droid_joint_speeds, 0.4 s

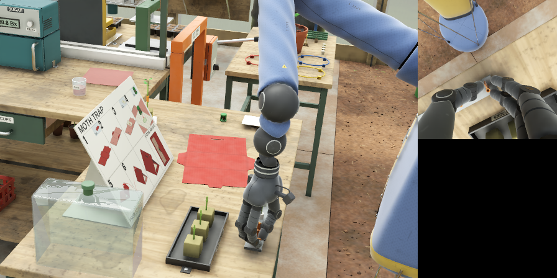R joints 114 -2 -111 127 -58 6 145, 435 158 38, 0 0 -100, 31 95 0, 12, tips 0 -18 176, 15 16 178, -15 16 178. Torso joints 645. Base. Camera 2 1352 879, 40 -81 -42, -88 -47 7

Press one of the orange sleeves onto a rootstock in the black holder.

[-0.01, 0.00, -0.01, 0.00, 0.00, -0.01, 0.00, 0.93, 0.000, 0.004, 0.000, 0.000, -0.005, 0.001, 0.000, -0.005, 0.001, 0.000, 0.000, 0.000, 0.000]
